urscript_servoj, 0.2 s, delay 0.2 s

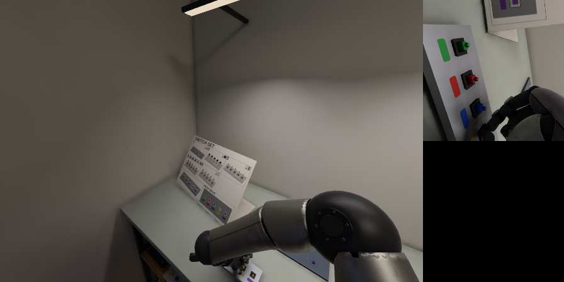R joints 131 2 39 108 -86 -74 106, 456 -71 19, -20 -39 -90, 89 -45 0, 0, tips 14 30 90, 16 46 92, 6 36 63, -8 34 56. Torso joints 710. Base. Camera 144 6 562, 93 7 -36, 7 -100 0
servoj([2.2794, 0.0393, 0.6860, 1.8863, -1.4945, -1.2939, 1.8481])
rq_move(255)
set_thumb([0.014, 0.030, 0.090])
set_index([0.016, 0.046, 0.092])
set_middle([0.006, 0.036, 0.063])
set_ring([-0.008, 0.034, 0.056])
set_torso([0.710])
set_base([0.000, 0.000, 0.0000])

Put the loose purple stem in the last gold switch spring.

servoj([2.3521, 0.1260, 0.6604, 1.9427, -1.5030, -1.2655, 1.8238])
rq_move(206)
set_thumb([0.014, 0.019, 0.092])
set_index([0.014, 0.059, 0.092])
set_base([0.000, 0.000, -0.0001])
